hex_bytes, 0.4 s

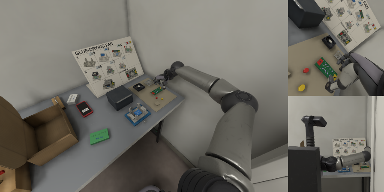R 97 460 557, 1 100 0, -65 1 76, 26, tips 13 13 92, 13 66 92, 5 37 60, -8 34 53. Base. Head -27 44. Camera 513, 0 70 72, 100 0 0

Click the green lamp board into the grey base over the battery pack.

7D98048308028097FEA5B8007EE7FA80081C7FA7FD800812800801811800800800800800
